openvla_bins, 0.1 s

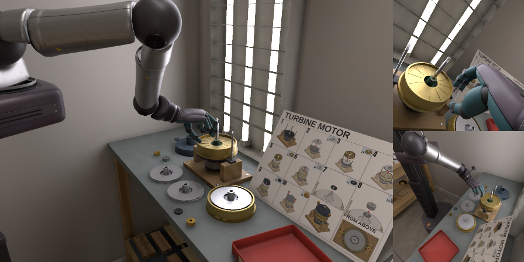R 29 17 1027, 42 79 45, 87 -49 5, 33, tips 15 23 125, 23 70 126, 6 71 126, -10 40 66, -22 39 59. Base. Camera 572, -1 -93 -37

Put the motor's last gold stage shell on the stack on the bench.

123 129 139 129 128 121 87 128 128 128 128 128 128 128 128 128 128 128 128 128 128 128 128 128 128
